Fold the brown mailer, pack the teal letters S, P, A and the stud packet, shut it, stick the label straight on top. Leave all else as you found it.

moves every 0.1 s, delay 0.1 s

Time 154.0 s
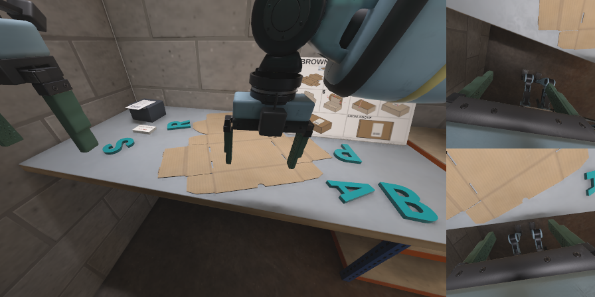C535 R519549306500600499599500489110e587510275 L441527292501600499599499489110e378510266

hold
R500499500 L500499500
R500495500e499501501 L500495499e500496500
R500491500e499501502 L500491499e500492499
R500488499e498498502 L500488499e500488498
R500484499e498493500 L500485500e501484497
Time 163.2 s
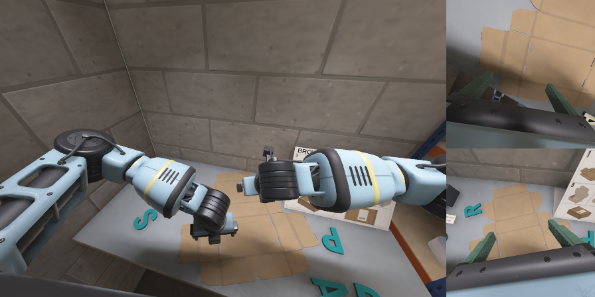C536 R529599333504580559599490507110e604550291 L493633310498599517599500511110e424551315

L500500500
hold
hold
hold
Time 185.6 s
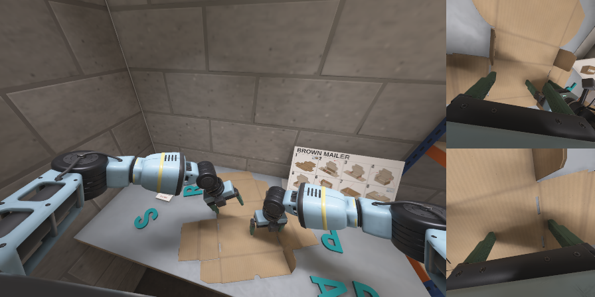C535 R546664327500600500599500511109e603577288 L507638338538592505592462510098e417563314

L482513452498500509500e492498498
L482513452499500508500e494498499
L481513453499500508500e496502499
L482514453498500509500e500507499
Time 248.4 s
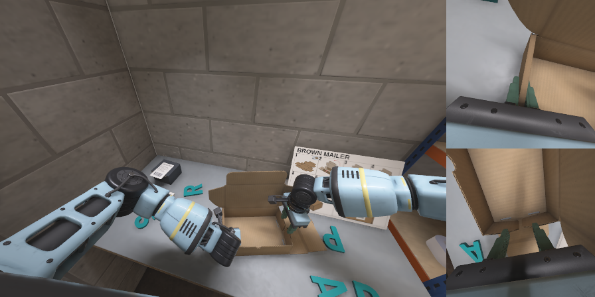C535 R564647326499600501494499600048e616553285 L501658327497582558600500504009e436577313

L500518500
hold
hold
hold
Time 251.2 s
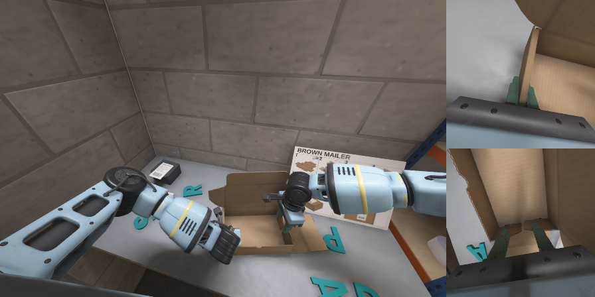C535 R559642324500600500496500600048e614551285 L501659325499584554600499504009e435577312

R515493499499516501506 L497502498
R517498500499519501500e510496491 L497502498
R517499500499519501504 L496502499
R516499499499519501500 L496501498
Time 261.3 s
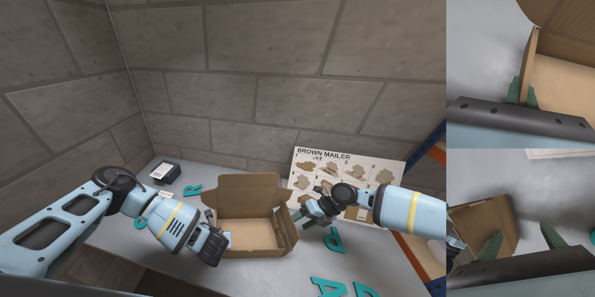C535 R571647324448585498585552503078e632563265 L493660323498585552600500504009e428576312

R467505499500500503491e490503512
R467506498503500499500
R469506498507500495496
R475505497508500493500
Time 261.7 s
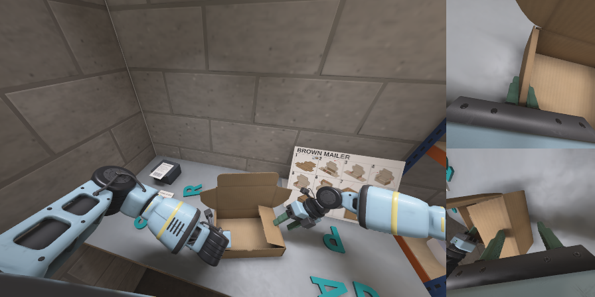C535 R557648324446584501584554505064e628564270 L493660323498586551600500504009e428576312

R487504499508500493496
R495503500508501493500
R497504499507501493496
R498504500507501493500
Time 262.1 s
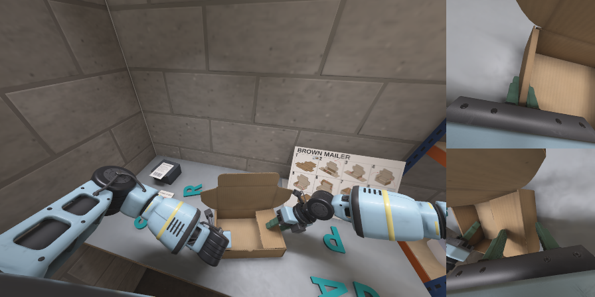C535 R551650324455589512589544510056e626561273 L493660323498586552600500503009e428576312

R500504500507502492497
R501503501507502492500
R501504501507502492496
R502505501507502492500
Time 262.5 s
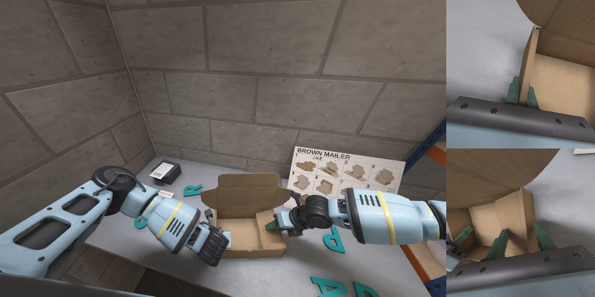C535 R551651324466591523594532512049e625560275 L493660323499586552600500503009e428576312

R502506501507502492496
R502506501507503492500
R502506501507503492497
R502507501507503492500e495508503
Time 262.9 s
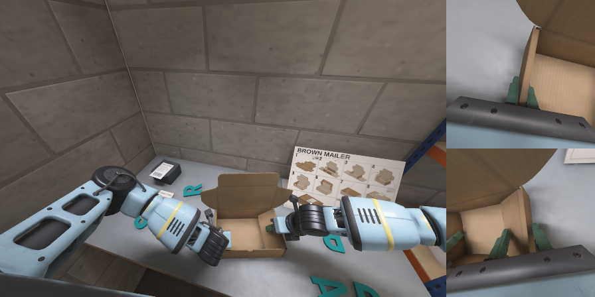C535 R551653324477591534597520511043e624563275 L493660323499586551600500503009e428576312

R503508502507503492497
R503508502507503493500
R503509501507504493495
R504510501508505492500
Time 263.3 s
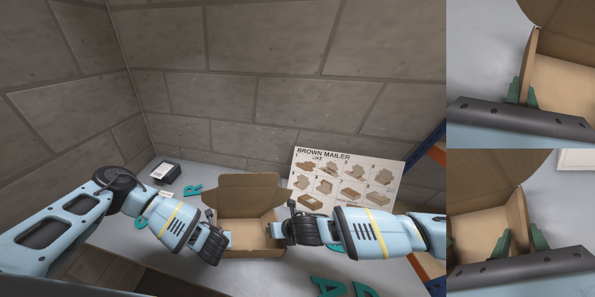C535 R552655325488589545599509508036e621567276 L493660323498586552600500503009e429576312

R504511502510505492489
R505509502509503495500
R505507500505500498490
R509506500502500499490
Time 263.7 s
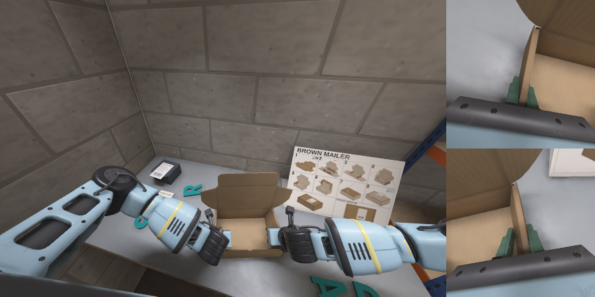C535 R553658325497582557600501504026e619574277 L493660324498586551600500504009e429576312

R512505500500500499490
R511505500499500497490
R509504500499501497490
R507503500499501497490
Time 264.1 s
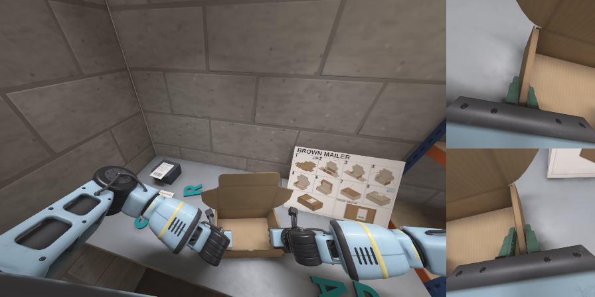C535 R554657325496581558600502504018e621574274 L494660323498586551600500504009e429576312

R506503500499500497491
R505504500499500497493
R503506500499500498495e497500504
R503511500499500499495e497502503
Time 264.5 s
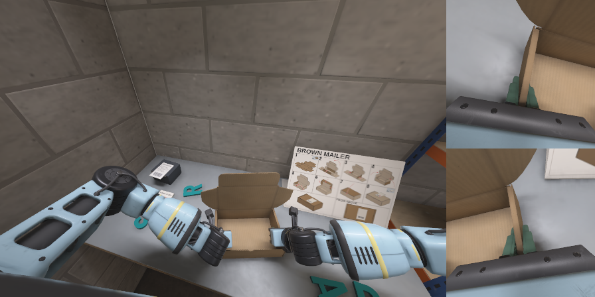C535 R555657325497582558600501503010e621574274 L493660323498586551600500504009e429576312

R503515500499500499495
R503516500
hold
hold
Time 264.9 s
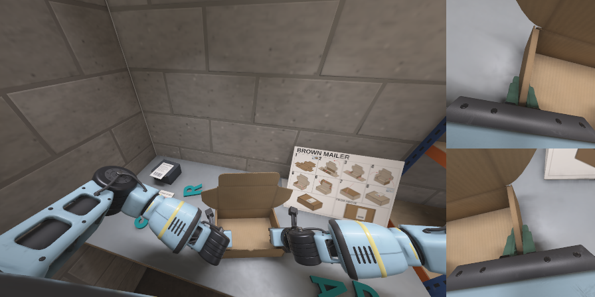C535 R555658326498581558600500503009e620574276 L494660324498586551600500504009e429576313

R502515500
hold
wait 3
R502517500
R502518500
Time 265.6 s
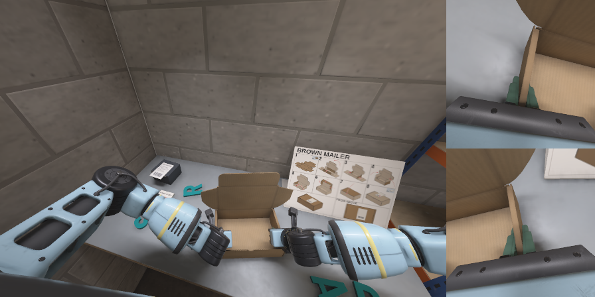C535 R555658325498581558600500503009e620574275 L494660324498586551600500504009e429576312

R502518500
hold
hold
R502515500499499500510
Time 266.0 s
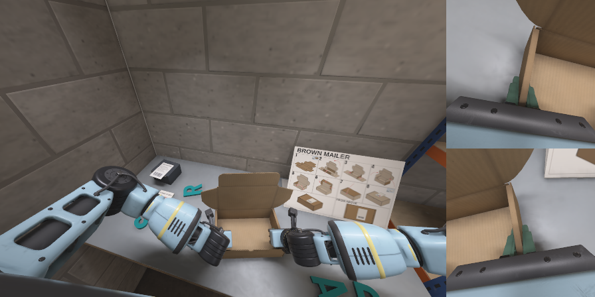C535 R555659325498581558600500503009e620575275 L494660324498586551600500504009e429576312

R502514500499499500503
R502512502
R503513502
R503515503
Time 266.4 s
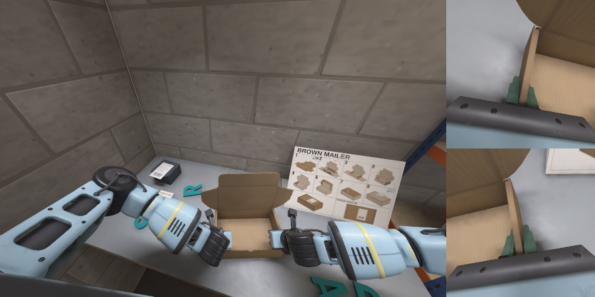C535 R555660325498583556600500504012e620575275 L493660323498586551600500504009e429576312

R503517503
R503519503
R504520503
hold
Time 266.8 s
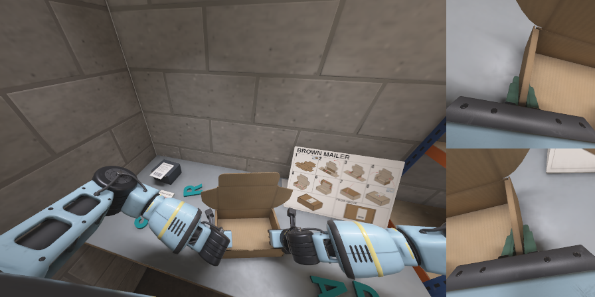C535 R555661325497583555600500504012e620575276 L494660324498586551600500504009e429576313

hold
hold
R504514502504500499515 L499498501503500499515
R504507499504500499523 L499491498503500499527
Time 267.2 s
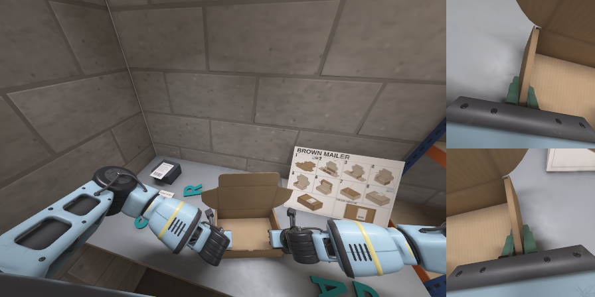C535 R555661325497584554600500504012e620575276 L494660323498586552600500504009e429576313

R504492490e508500492 L500474489
R504476481505500500512e513491488 L499459481501501500515
R503463483503500501500e515482489 L487457481498502501500
R502464489498500501500 L473465490495504501507
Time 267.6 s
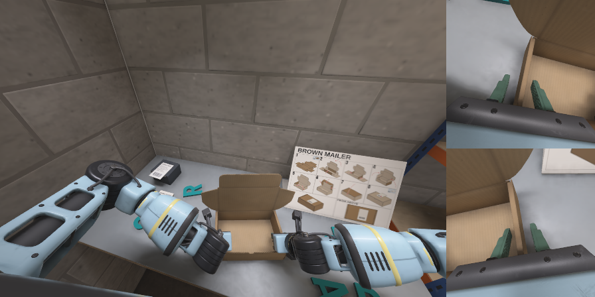C535 R556653318498583556600500504040e622572273 L492647317499585553600499503045e427572313

R501482503494500500500 L460483504493506502500e453472495
R501497516494500500500 L453496516492507503507e446472488
R501504513 L450503520490507503500e445476481
R500502504 L451503520491508502507e448478477
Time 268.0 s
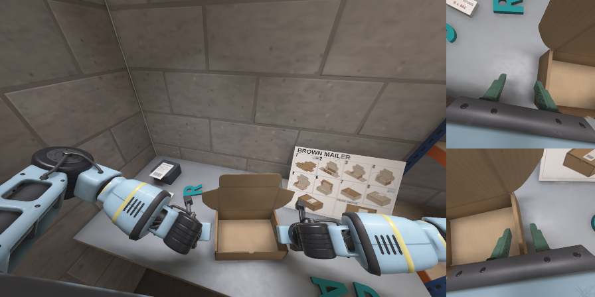C535 R557646321497586551600501503040e625565273 L475640320501590544600502494059e409560311

R500502499 L451504519492508502500e454481475
R500501499499500500500 L451505520492507502506e458488473
L451506522493506501500e460498470
L450509521493506501506e465503471
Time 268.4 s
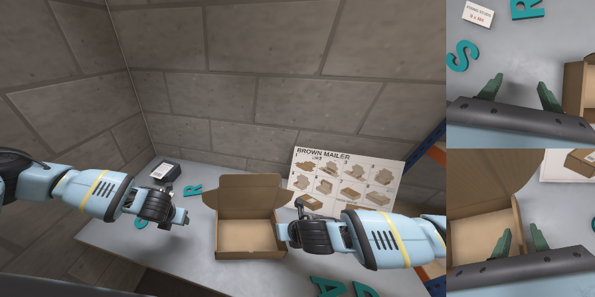C535 R557646322497587550600501504040e625565274 L453642329503595532598503483072e388552300

L450509521494507501500e473499475
L451507521495507501506e479499478
L451508519495507501500
L452510517494507501504
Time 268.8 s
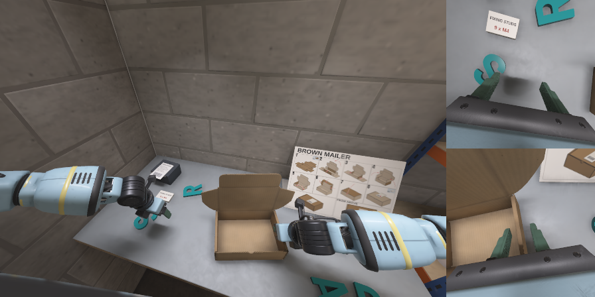C535 R557646321497587550600501504040e625565273 L431644338505597524596501473084e375551288

L458507516495505500500
L467506512496504500500
L479505507498503501500
L489503504499502501500
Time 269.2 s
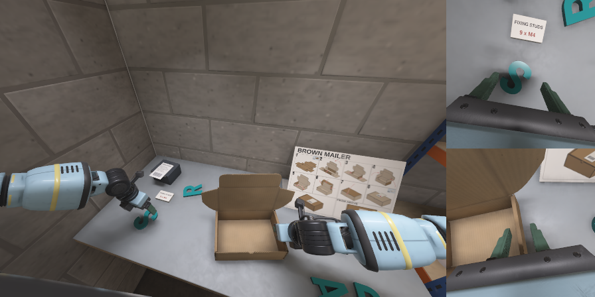C535 R557646321497587550600501504040e625565273 L415647344507598517594499466088e371552283

L496501502
hold
hold
hold
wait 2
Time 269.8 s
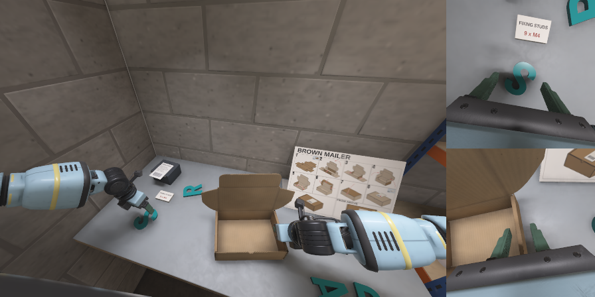C535 R557646321497587550600501504040e625565273 L413647345506598516594500465088e371552283

R500501500
L499501499
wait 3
L497508493
L493515486500501500503e494509490
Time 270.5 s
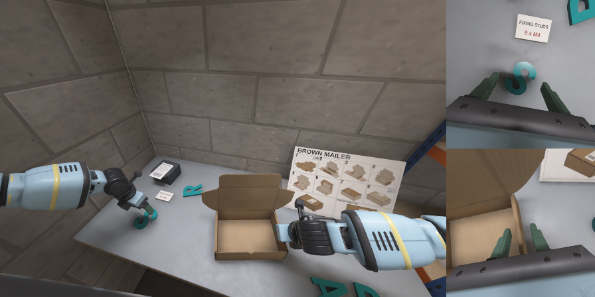C535 R557646321497587550600501504040e625565273 L413647345506598516594500465088e371552283

L491523485
L493527489500501500500
L497528495
L500523500
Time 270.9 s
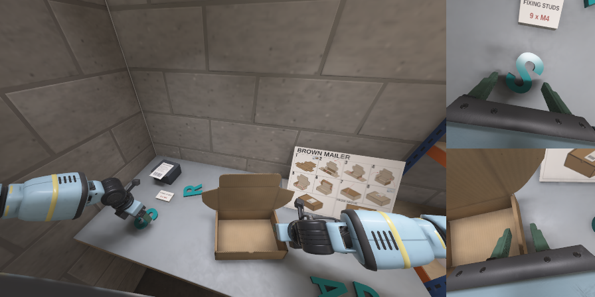C535 R557647321497587550600501504040e625565274 L410657340507598516593500463091e370557281

L501513502
hold
L500500500
L500501500500500500494
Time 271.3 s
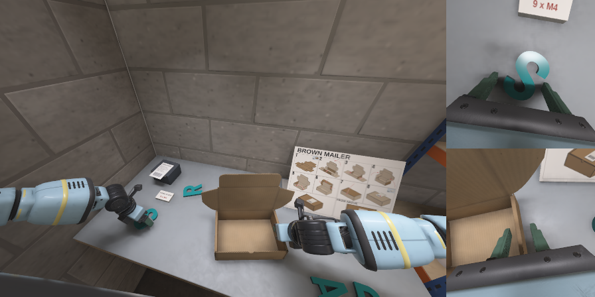C535 R557647321497587550600501504040e624565274 L410663340507598516593500463091e371559283

hold
L501500500500500500494
hold
L500500500500500500494
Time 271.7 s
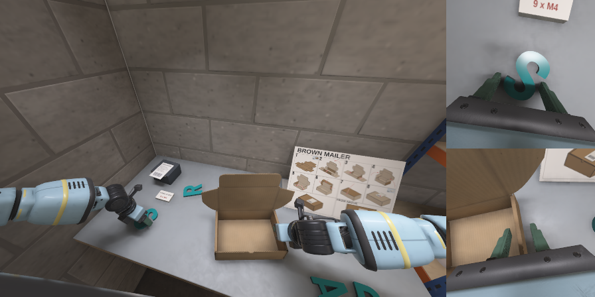C535 R557647321497587550600501504040e625565274 L410663340506598516593500463080e371559283

hold
L500500500500500500494
hold
L500500499500500499494
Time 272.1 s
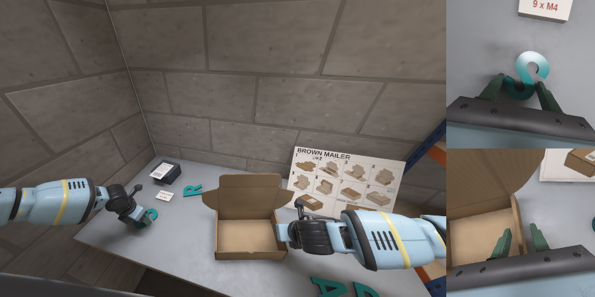C535 R557647321497587550600501504040e625565274 L410663340506598516593500463068e371559283

hold
L500501500500500500494
hold
L500501500500500500494
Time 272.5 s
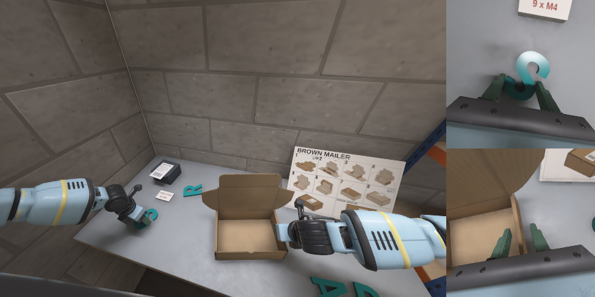C535 R557647321497587550600501504040e625565274 L410663340507598516593500463062e371559283

hold
hold
R508495501 L502485499
R516490503 L507471498
R519488504501499500500 L523470493501499500500
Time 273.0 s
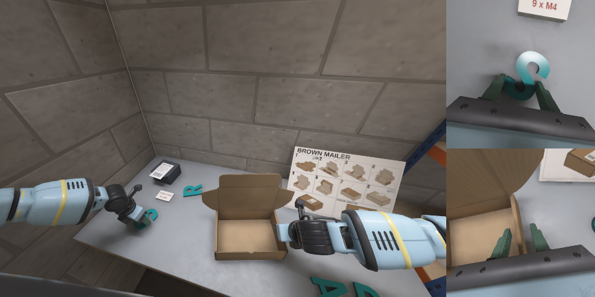C535 R558646321497587549600501504040e626564272 L410661339507598516593500463062e370559281

R518490503 L540479485501498500500e503493506
R512494502 L549485483502497500500e509496513
L550489483501497500500e513500517
L551490482501498499500e517502520
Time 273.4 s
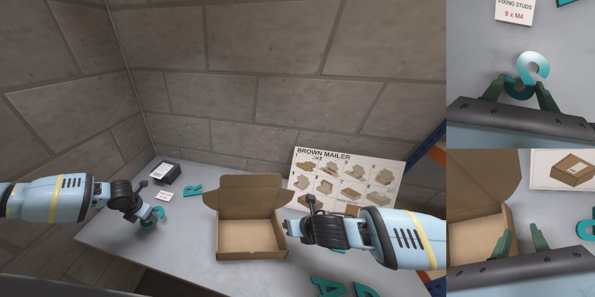C535 R565642322497586550600501504040e630560267 L425650334506598518594501466062e371555283

L550490480500498499500
L550488481500498499500
L550488480499498500500
L549488480499498500500e531502527
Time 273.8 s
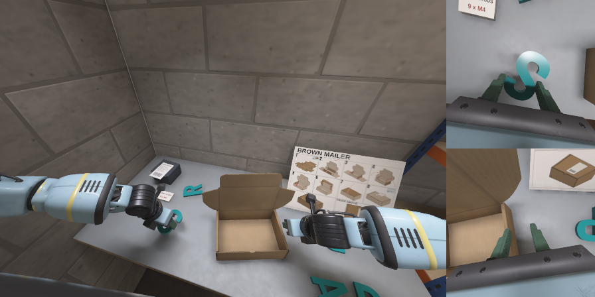C535 R565642323497586550600501504040e630560267 L447646326506598519595500469062e379557292

L549488481499498500500e535502528
L550489484499498499500e540503527
L551491486499497499500e545505526
L553492492e549506523
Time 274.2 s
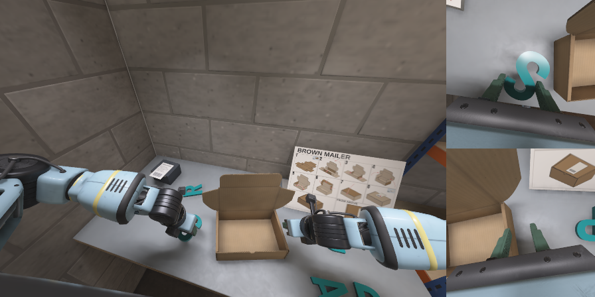C535 R565642322497587550600501504040e630560267 L469641318505598518596500472062e394558304

L554496497500498500500e552507520
L554497501500498500500e554506517
L554498503499498500500e553506513
L554499504499498500500e552507508
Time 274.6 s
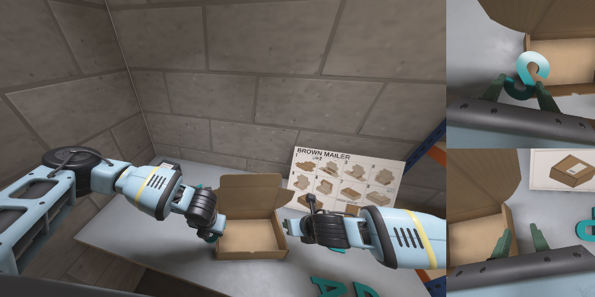C535 R565642323497586550600501504040e630560267 L492638316504598518597500476062e417560313

L553497504500498499500e550505504
L543498502500498499500e541504501
L530499501
L518499502
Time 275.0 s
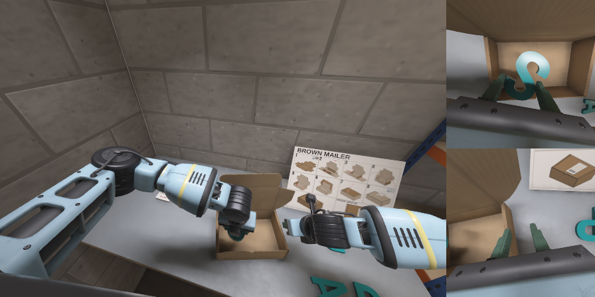C535 R565642323497586550600501504040e630560268 L514638317504599517598500479062e438563316

L510500502
L504500500500499500500
hold
hold
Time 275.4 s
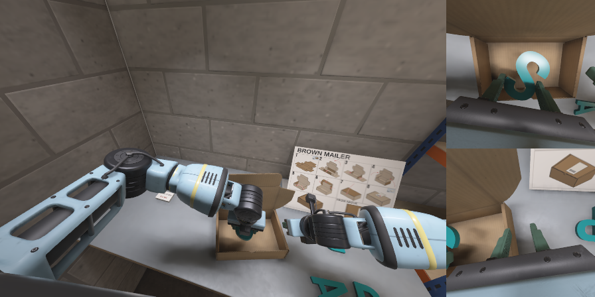C535 R565642323497586550600501504040e630560268 L520638318504598517598500480062e443564315

hold
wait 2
L501514502
L502529504
L502539502
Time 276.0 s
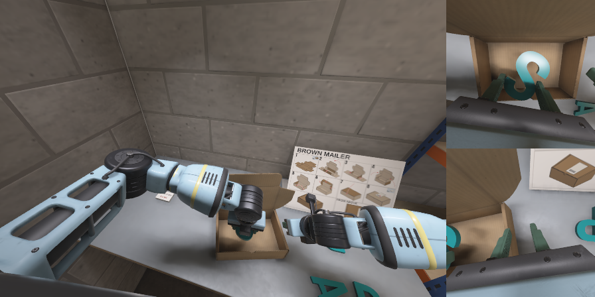C535 R565642323497586550600501504040e630560268 L520640318504598517598500480062e444565315

L501541501e507521494
L500538500e507518494
L500531499
L499521499
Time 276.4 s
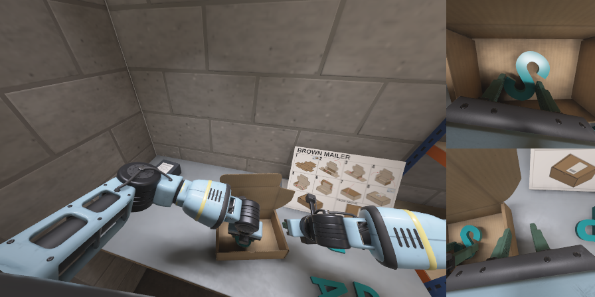C535 R565642323497586550600501504040e630560267 L521657319504599517598500480062e447574312

L499512500500500500516
L500505501
hold
hold
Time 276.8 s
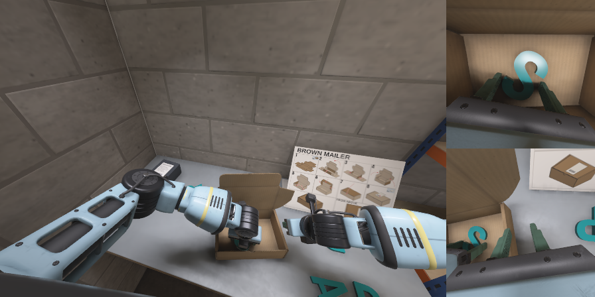C535 R565642323497586550600501504040e630560268 L521662319504598517598500480078e448578311

hold
hold
R513501498496502501508 L498490500
R527503496492505501520 L498476500
R540503494489507502500e514485481 L500460501e494476508
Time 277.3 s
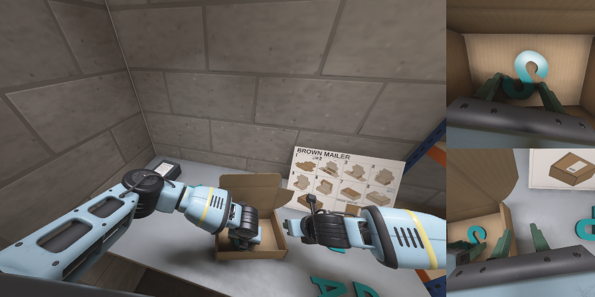C535 R567642322497588548600501503046e631560266 L520661318503599517598500480078e447577311

R547505492486507502512 L500455500e494472509
R551506493484508502500 L500459500e495476507
R551508493484508501512 L499472499
R550507495484508501500 L500485500
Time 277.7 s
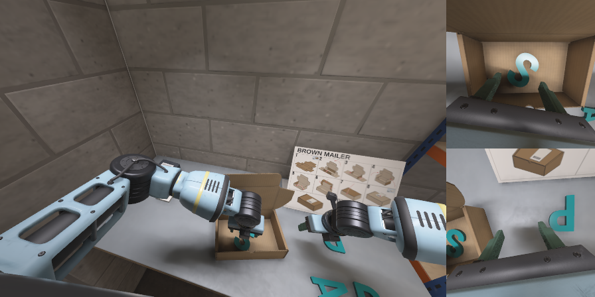C535 R587644319499596530600504492072e637554258 L520644319504598517598500480078e444567315

R548508496484509500505 L500495500
R537505498488507500500
R524503498492504500500
R514502498496502499500
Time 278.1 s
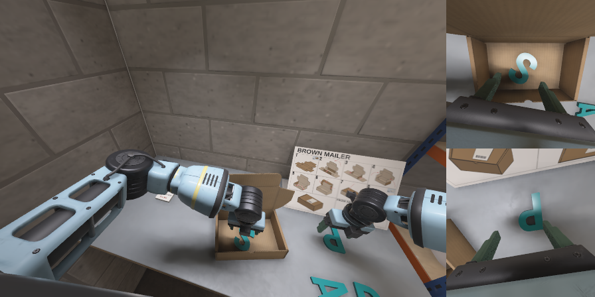C535 R606647317500600509598502479089e638553255 L520640318504599517598500480078e444565315

R507501499498501499500
R503500500
R501500501
hold
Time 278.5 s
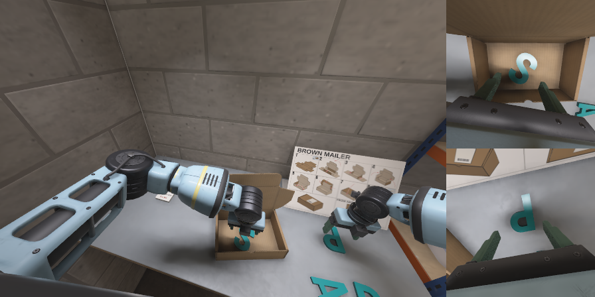C535 R611648317501600504597500477089e639553255 L520640318504599517598500480078e444565315

hold
hold
R501509500
R502519500500501500500e496505507
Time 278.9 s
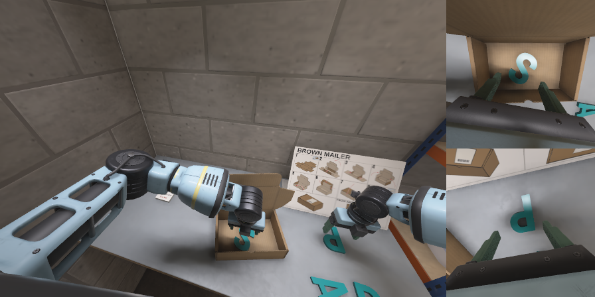C535 R611648317501600504597500477089e639553255 L520640318504598517598500480078e444565315

R502528500e494508510
R501530501
R501527500
R501520501
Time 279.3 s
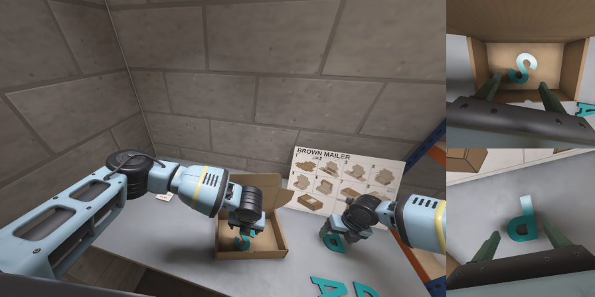C535 R611660317501600504597500477089e636557259 L520640319504599517598500480078e444565315

R500511501
hold
R500500500
R500500499500500500494
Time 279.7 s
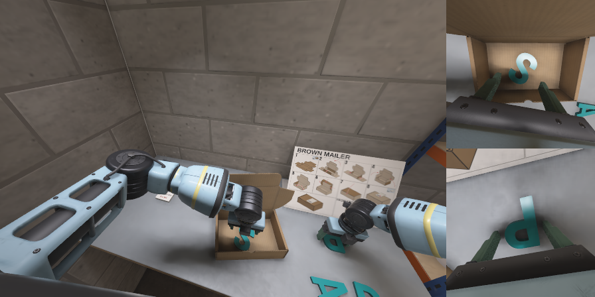C535 R611664317501600504597500477089e635560261 L520640319504599517598500480078e444565315

hold
R500500500500500500494
hold
R500500500500500500494
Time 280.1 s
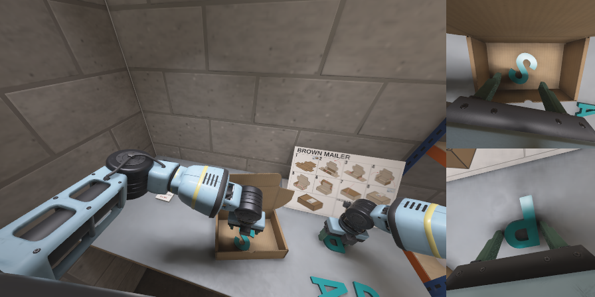C535 R611664317501600504597500477078e635560261 L520640319504599517598500480078e444565315

R500500500
R500500500500500500494
hold
R500500500500500500494
